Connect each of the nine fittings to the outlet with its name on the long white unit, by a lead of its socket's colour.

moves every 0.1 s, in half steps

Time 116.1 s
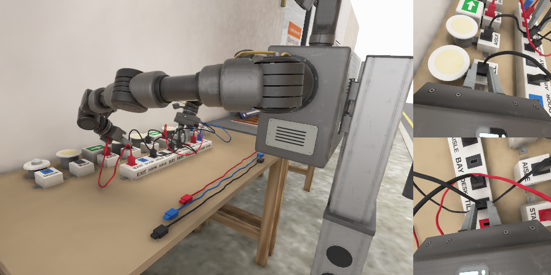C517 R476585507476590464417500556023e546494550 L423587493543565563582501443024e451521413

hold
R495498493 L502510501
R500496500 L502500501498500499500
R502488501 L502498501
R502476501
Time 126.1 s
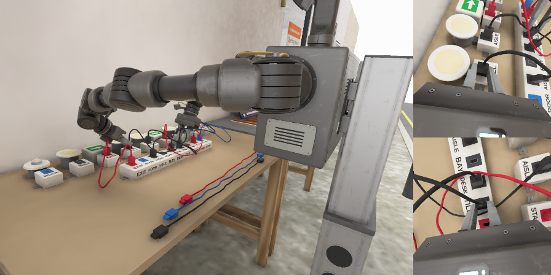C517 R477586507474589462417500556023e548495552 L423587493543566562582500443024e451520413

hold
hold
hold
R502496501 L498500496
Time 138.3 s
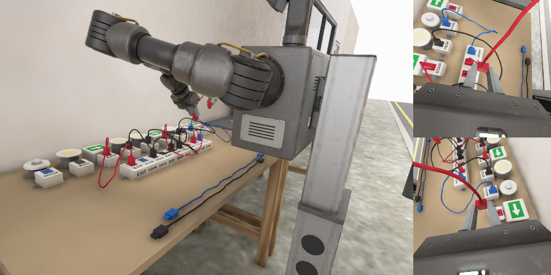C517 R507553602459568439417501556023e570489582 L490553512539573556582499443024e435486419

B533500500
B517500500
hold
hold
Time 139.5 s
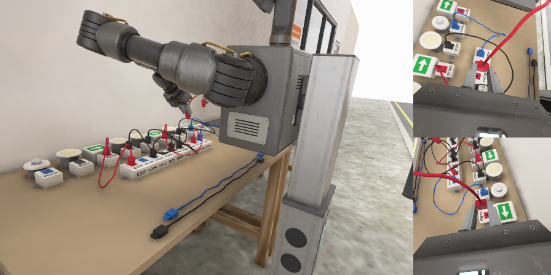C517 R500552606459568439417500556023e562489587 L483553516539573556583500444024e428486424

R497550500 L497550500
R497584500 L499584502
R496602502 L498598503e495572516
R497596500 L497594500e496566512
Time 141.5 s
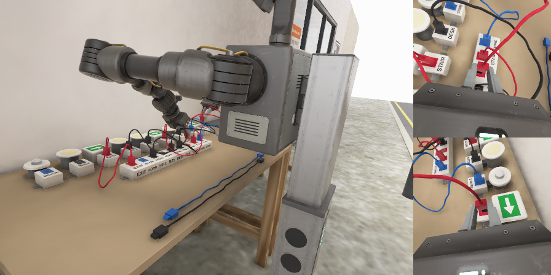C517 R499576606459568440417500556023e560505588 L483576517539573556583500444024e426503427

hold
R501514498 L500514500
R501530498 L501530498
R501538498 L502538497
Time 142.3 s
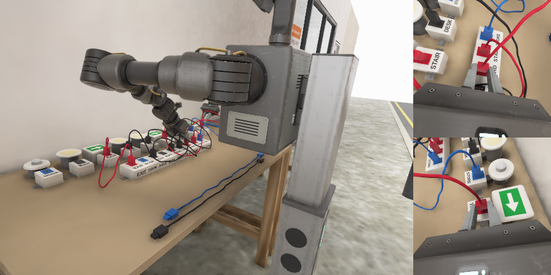C517 R500584606459568440417500556023e560510588 L483584517539572557582500443024e426509427

R498522499 L500522500
R498522499 L500522500
hold
hold
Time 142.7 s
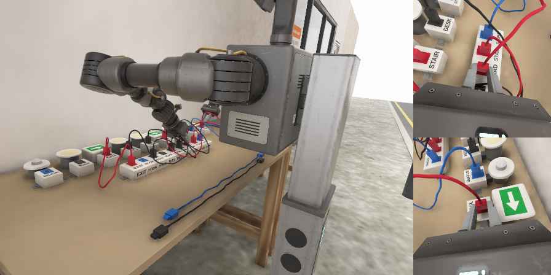C517 R500585606458568440417498556023e559512588 L483585516539571558582501443024e426512427

hold
R498526499 L499526502494500501500
R498534499501498496500 L500536503493500502500
R498536499 L500536503
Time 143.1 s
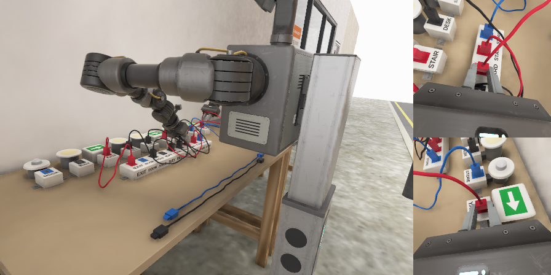C517 R500585606457567440417498556023e558513588 L483586516539572558582501443024e426512427

Le506506512
R498534499502500494500
hold
hold
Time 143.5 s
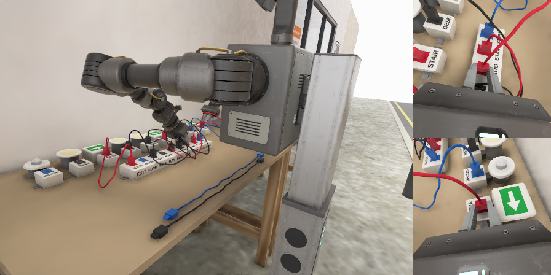C517 R500586606457568440417497556023e559513588 L483587516539572558582501443024e427512427

hold
hold
hold
R498512499499500494500 L499512502496500502500
R498500499 L500500500497500500500
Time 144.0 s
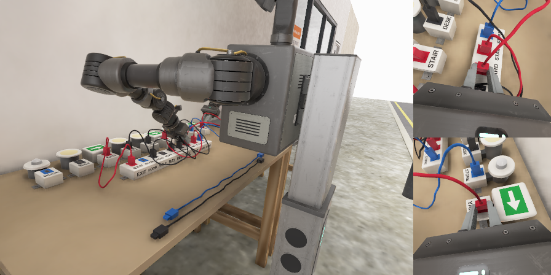C517 R500586606457568440417498556023e559513588 L483587516539572558582501443024e426512427

R498496499 L500496500
hold
R498496499500500500500 L500496500
hold
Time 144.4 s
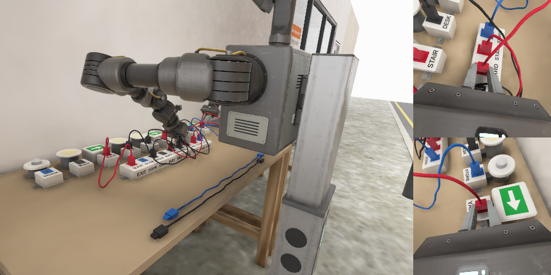C517 R500586606459569440417500556023e559512588 L483587517539573557582500443024e426511427

hold
hold
R498496499500500500511 L500496500500500500511
hold
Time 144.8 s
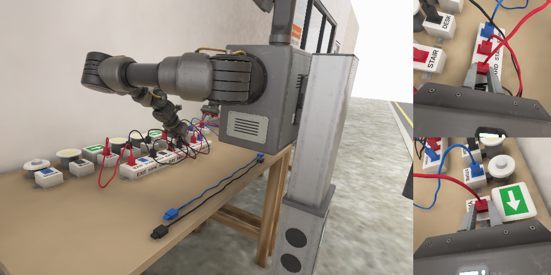C517 R500586606459568440417500556033e559512588 L483587517539573556582500443025e427511428

hold
L500502497
R505494504 L498496496
R508480509 L493482489
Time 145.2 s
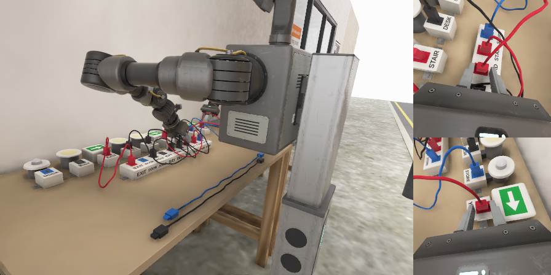C517 R500585606459568440417500556034e558512588 L482585516539573556582500443035e426510427

R513462516 L490460484
R516444518503500500500 L489444478499500502500e493446479
R519432515509500495500 L493432477492500507500
R521424509517500488500 L500426477483500512500
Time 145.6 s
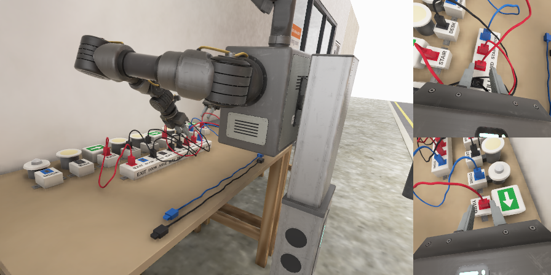C517 R503574609460572443417499556034e561504588 L480574512537576554583501444035e425501424

R523420500524500483500 L509420482475502516500
R524420496528500481500 L514422483472500519500
R519428495527500483500 L512430484473500517500e548392536
R515446497518498487500e509452492 L508448486479500514500
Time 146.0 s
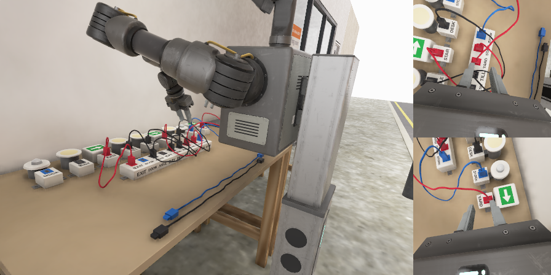C517 R507560609468583455418499557034e568487588 L483561509528586542582500443035e432480430

R510466497512498492500e502474494 L505466491485500509500
hold
hold
hold
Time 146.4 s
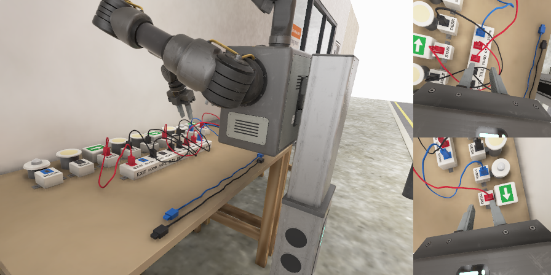C517 R508556609472587459417499556034e569484587 L483557508525590536582500443035e436473432

L500500500
B499500500
B492500500
B479500500
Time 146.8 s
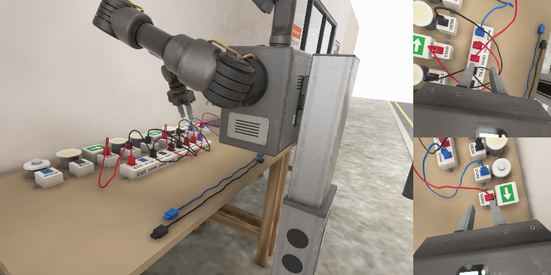C517 R509557608472587459417500556034e569484586 L484557508525590536582499443035e437473431

B463500500
B450500500
B443500500
B441500500
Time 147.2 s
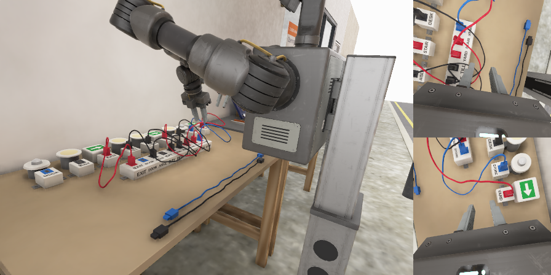C517 R524557598472587459417500556034e585484576 L499557497525590536582500443035e453473421

B443500500
B449500501
B461500501
B476500500
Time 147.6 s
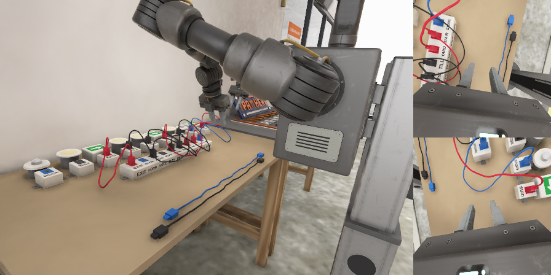C517 R542556585472587459417499556034e602484564 L517556485525590536582500443035e470473409

hold
hold
R492506504500500497500
hold
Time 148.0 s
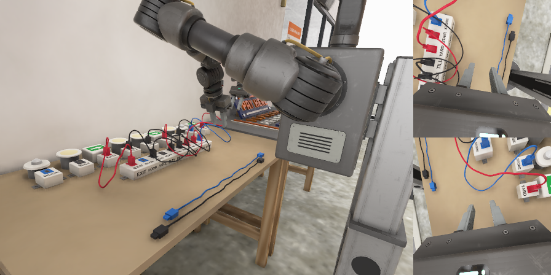C517 R543557585472587459417500556034e604484563 L518557484525590536582500443035e472473407

hold
R505494497
hold
hold
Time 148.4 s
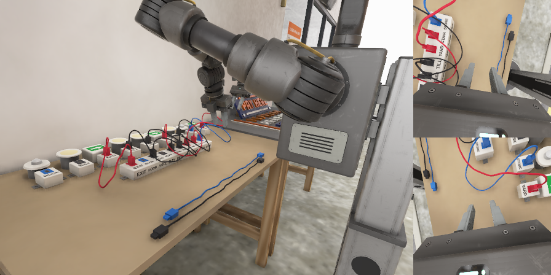C517 R544556584472587459417500556034e604484562 L519556483525590536582500443035e472473407

hold
hold
hold
R509500482507500495500 L494500475493500505500
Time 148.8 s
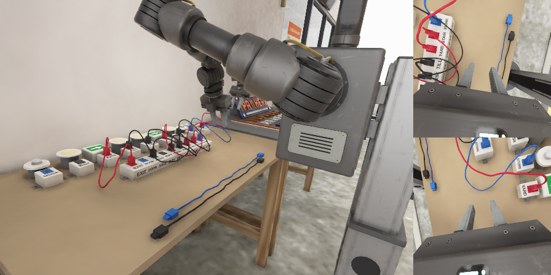C517 R544556584473587459417500556034e603484562 L519557483525590536582500443035e472473407

R516504464513500490500 L483504451487500510500
R525506440525500484500 L471506418478500515500
R533506424532500479500 L465506393471500520500e511452473
R536504413536500477500 L461504379467500522500e517448475
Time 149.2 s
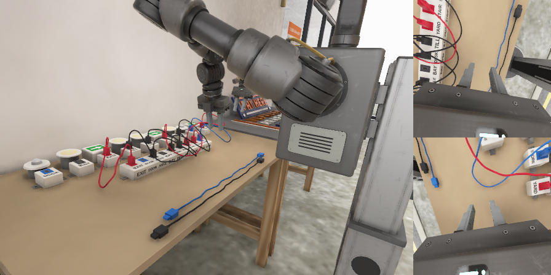C517 R548558574481594472417500556034e615482564 L514558470517596524582500443035e473467403

R538504410534500476500 L456504375466500524500e519450477
R537506412534500476500e500462487 L456506378464500523500e519458482
R537506415534500476500e473448479 L456506378464500523500e520462488
R537506415536500475500e452442474 L456506378463500524500
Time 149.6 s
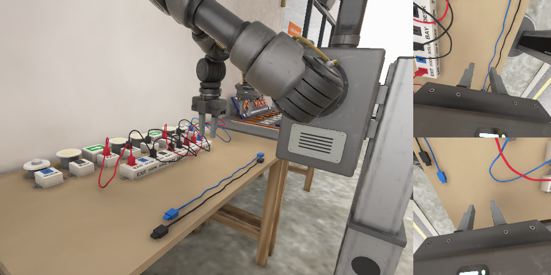C517 R555559557497600496417499556034e616476562 L506559446501600502582500443035e476459399

R539506413536500475500e425436463 L458506377464500525500
R537512415536500475500e401442454 L459512381463500524500
R534520419536500475500e376446440 L459520385464500523500
R533532427534500476500e356462427 L461532392464500523500
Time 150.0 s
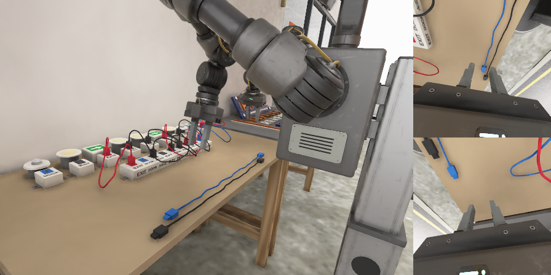C517 R562561541513597521417499556034e598464553 L498561423485597479582500443035e479455399

R531542432533502475500e338488417 L463544399466500524500
R528552436533502475500e323514398 L465556406464500525500
R526562442534502476500e318540378 L467564413464500525500
R526574444536500475500 L469574417463500524500
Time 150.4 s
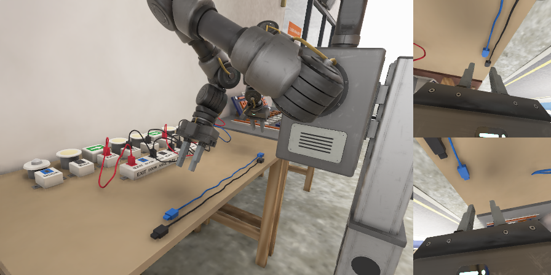C517 R568573527531584545417500556034e564465534 L490573402469583454583500444035e479465412

R522576446534500476500 L473576422467500522500
R518566455528500481500e383602387 L479566437472500519500e511602573
R513548467520500488500e423568401 L485548455480500515500e524570560
R509526482512500494500e459534436 L495526478e523534539
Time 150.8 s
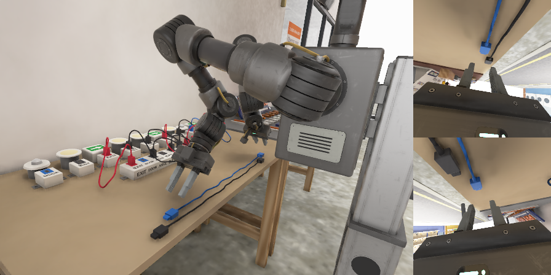C517 R572585518540570559417500556034e540483511 L485585391460570441583500444035e481484426

R506510492e486514473 L502508491e512516514
L503500500500500500500
R500500500498500499500 L500500500
hold
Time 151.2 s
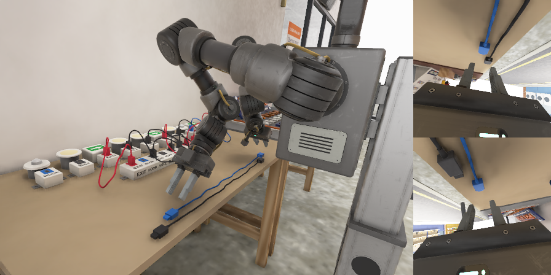C517 R572585518540570560417500556034e538485507 L486585390459570441583500444035e482486428

hold
R500516500 L497516500
R502534501500502500500 L496534502499498502500
R499548502 L494546501
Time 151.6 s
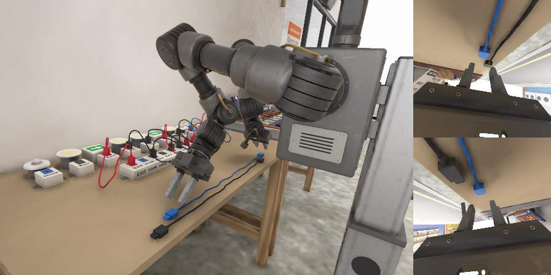C517 R572589518541569559418500557034e537488508 L485589390460569440583500444035e481489428

R499550502 L494548501
R500544500 L498544499
R501534498 L501536498
R500520500 L503520500
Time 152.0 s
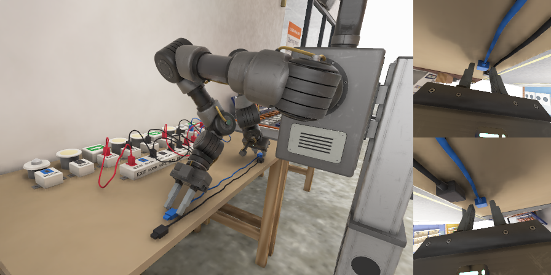C517 R572597518541569559418500557034e536497508 L485597390460569440583500444035e480498430

hold
L500500500
R500500500500500500466 L500500500501500498466
hold
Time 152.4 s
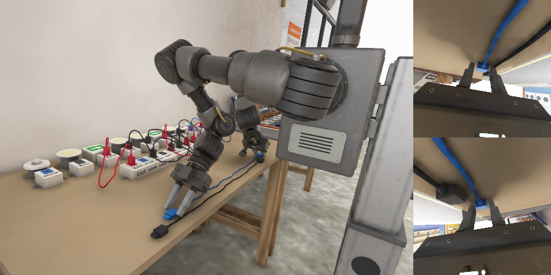C517 R572598518541569559418500557024e536499508 L485598390460569440583500444035e480499430

hold
hold
hold
hold
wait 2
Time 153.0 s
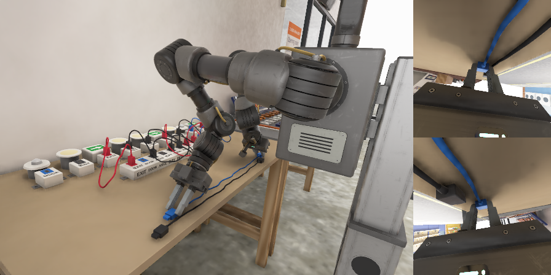C517 R572598518541569559418500557023e536499508 L485598390460570440583500444024e480499429

R498478496 L500480503
R492456491497500500500 L499456504503500500500
R477432477489500507500 L487430507511500493500
R463422463479500514500e536382516 L473420504521500486500
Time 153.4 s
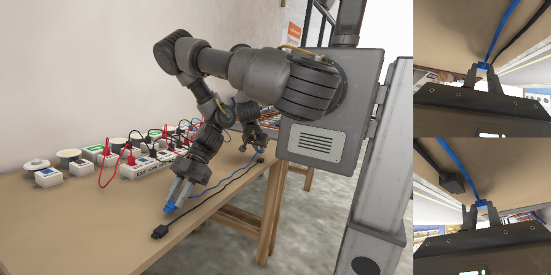C517 R571593517541570558418501557023e537490509 L484592391460570441583500444024e479490426

R449416452472500519500 L459416506528500481500
R443416447468502521500 L453418504532500479500
R441420445467502522500 L452420505533500478500
R438420446466500524500 L451420507534500476500e470426287
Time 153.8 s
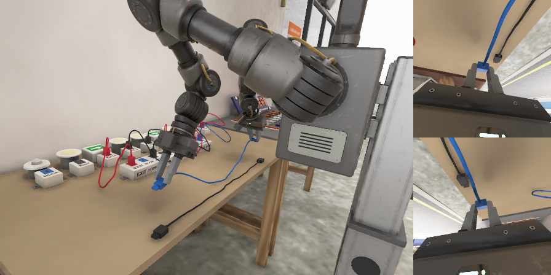C517 R561576508531585544418500557023e549466514 L476576392470585456583500444024e470465395

R437428445466500524500 L450424509533500478500e482458291
R435434440467500522500 L447432506533500478500e497478314
R427444437467500522500 L441442507533500478500
R424454435467500522500 L438452510535500479500e504518357
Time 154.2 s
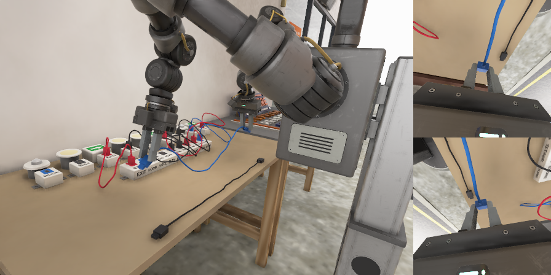C517 R548562497516596523418500557023e562453521 L467562394485596477583500444024e469459358

R420466431464500523500 L436466510535500479500e498544378
R416476426464500523500 L433474510533500478500
R411486422466500524500e496520517 L431486509533500478500
R410494421466500524500e486528512 L429492512533502478500e494550449
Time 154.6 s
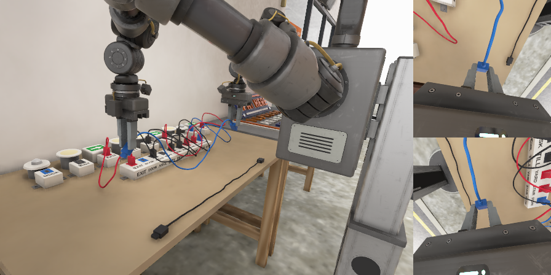C517 R530555481499600497418501557023e565455525 L452555396502600502583500444024e469467338

R410498421466500524500 L427498511533502478500e487556464
R408500419466500524500 L426498510533500478500e486550479
R407500418466500524500 L426498510535500479500e483548492
R407500418466500524500 L426496510535500479500e481542508
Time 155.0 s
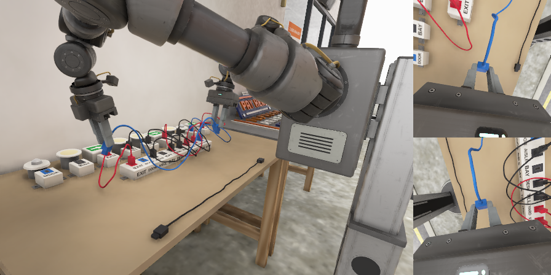C517 R514554467486596478417501556023e560462526 L439554398516596522583499444024e466477334

R408498416466500524500 L426496510535500479500
R410498418466500524500 L426496510533500478500
R410498418466500524500 L426496510532500479500
R413498423469502523500e462568490 L427494511532498479500
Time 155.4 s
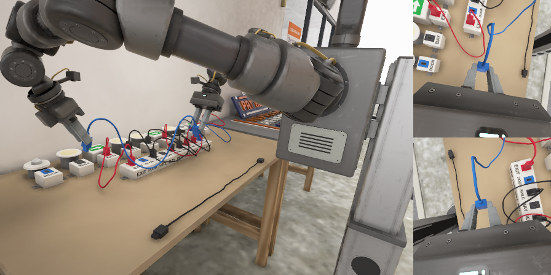C517 R494553449470584454417501556023e552475526 L423553400532583545582499443024e461483343

R430498437474502520500e470554489 L438494510527498483500
R451498453480500515500e479544494 L457494506520500488500
R474498474488500508500e488526496 L478494503
R492500488
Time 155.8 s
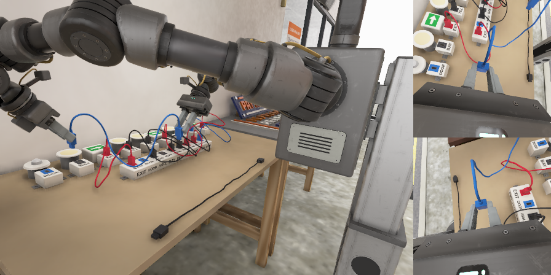C517 R482553439462573444417500556023e548484525 L413553401539573556582500443024e457488357

hold
hold
hold
hold
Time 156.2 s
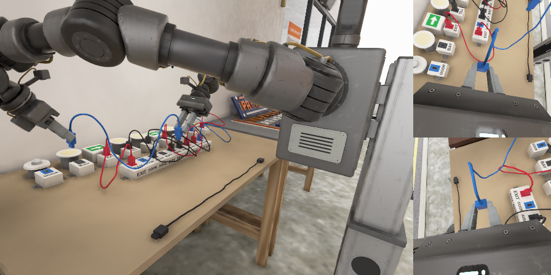C517 R482553439461573443418500557023e547484524 L413552401539573556582500443024e457488358

hold
R502500501 L503500500
hold
hold
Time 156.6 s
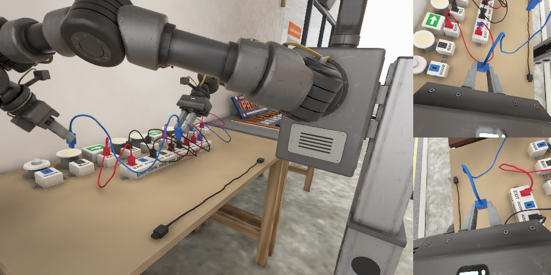C517 R482553439461573443418500557023e547484525 L414553401539573556582500443024e457488357

hold
hold
R502500501 L502498501 B502500500
B511500500
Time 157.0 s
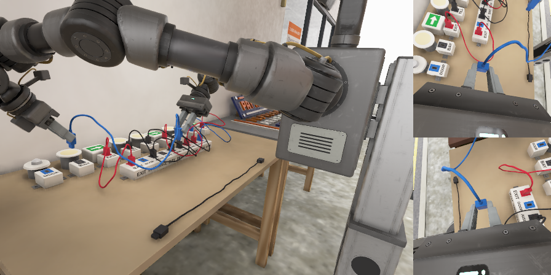C517 R482553439461573443418500557023e547484525 L414552401539573556582500443024e457488357

B525500500
B540500500
B550500500
B558500500
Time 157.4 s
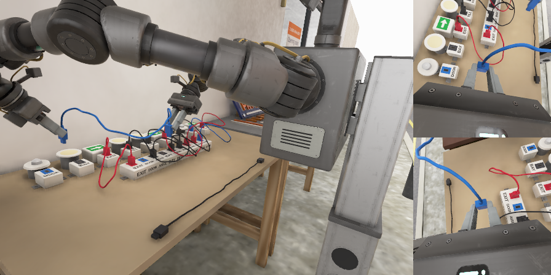C517 R471553447461573444418500557023e535484533 L402552409539573557582500443024e445488365

B559500500
B555500500
B548500500
B538500500
